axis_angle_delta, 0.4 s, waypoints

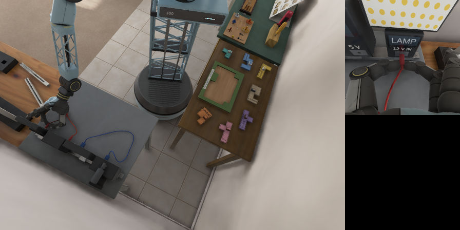R 675 -674 44, 74 -44 -51, -47 -88 7, 5, tips 0 -17 157, 30 100 174, 0 12 159, -30 102 173. Base. Camera 988 -113 1113, -37 11 -92, -3 99 13

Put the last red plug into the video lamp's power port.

position: 1.0 -0.6 0.0; rotation: -0.02 -0.24 -0.97 0.2; gripper: 0.0; thumb: 0.0 1.4 -0.9; index: 0.0 -0.4 0.1; middle: 0.0 -2.3 -1.4; ring: 0.0 -0.8 0.3
base: 0.0 0.0 0.0
